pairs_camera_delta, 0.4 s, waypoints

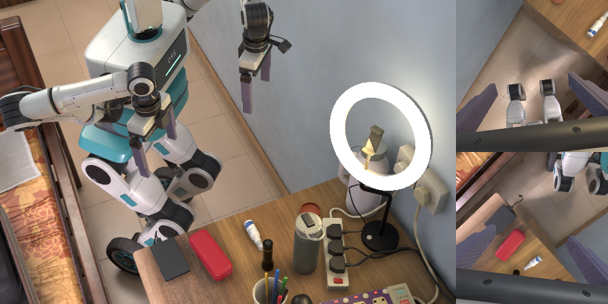R -179 3 1547, 6 65 76, 44 -70 57, 128. L 80 -166 1673, 4 66 75, -38 71 -60, 128. Camera 2207, -5 -66 -75

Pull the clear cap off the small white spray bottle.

R: position x=-4 y=+18 z=-12 rotation rx=+4.4 ry=+13.2 rz=+9.6
